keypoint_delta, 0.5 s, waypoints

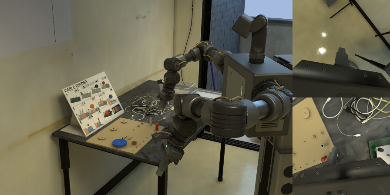R 96 815 2066, -26 95 18, 62 2 78, 28. L 52 722 1178, -42 91 -5, -12 0 99, 0. Base. Camera 925, 0 34 94, 100 0 0

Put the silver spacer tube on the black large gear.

R454517463484492470447490488 L500500500 B500500500
